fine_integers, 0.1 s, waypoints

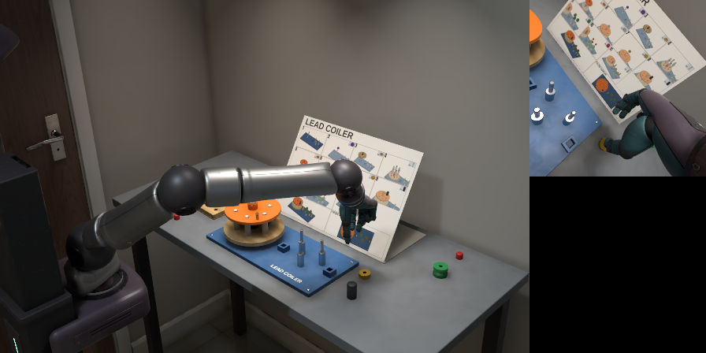R 568 -364 921, 0 1 -100, 92 38 0, 44, tips 15 17 124, 23 76 126, 6 77 125, -10 40 66, -22 40 59. Base. Camera -463 -1225 1733, 59 68 -44, 74 -68 -5
56815,-36396,92088,-17403,-26072,-120,4447,1520,1706,12437,2345,7631,12551,590,7675,12528,-1014,4018,6587,-2175,3954,5926,0,0,0

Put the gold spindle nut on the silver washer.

57547,-40328,85288,-15647,-27205,-89,4419,1489,1686,12435,2329,7685,12535,594,7729,12532,-1019,4011,6590,-2123,3963,5892,22,-68,0
